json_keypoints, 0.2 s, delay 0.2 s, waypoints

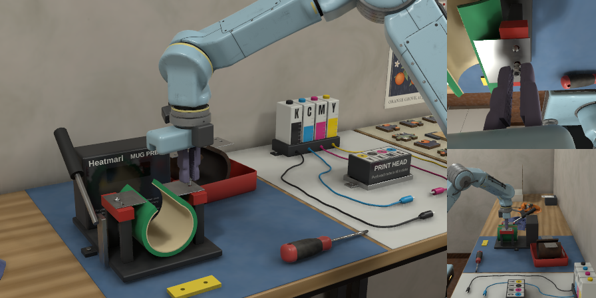R 474 321 134, 0 -1 -100, 19 -98 1, 10. Camera -409 760 497, 83 -47 -31, -49 -87 0
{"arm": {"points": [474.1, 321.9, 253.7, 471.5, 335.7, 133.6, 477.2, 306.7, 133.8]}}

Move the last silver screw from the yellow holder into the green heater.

{"arm": {"points": [474.1, 321.9, 247.2, 472.5, 331.2, 127.1, 476.4, 311.3, 127.3]}}
